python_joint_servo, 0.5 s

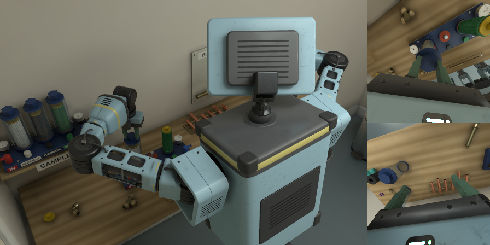R joints 108 65 -87 112 -82 98 -131, 403 -331 270, 0 1 -100, 0 100 1, 110. L joints 107 47 -97 100 95 -88 -168, 471 251 219, 0 0 -100, -64 -76 0, 36. Torso joints 510. Base. Camera -510 582 1190, 64 -38 -67, -53 -85 -2
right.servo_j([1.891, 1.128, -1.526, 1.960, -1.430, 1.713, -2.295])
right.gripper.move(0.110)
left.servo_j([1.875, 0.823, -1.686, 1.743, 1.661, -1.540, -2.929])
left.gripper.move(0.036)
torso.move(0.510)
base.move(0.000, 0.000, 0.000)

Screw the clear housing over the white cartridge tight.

right.servo_j([1.889, 1.127, -1.526, 1.959, -1.431, 1.712, -2.295])
left.servo_j([1.880, 0.816, -1.687, 1.745, 1.658, -1.550, -2.927])
left.gripper.move(0.052)
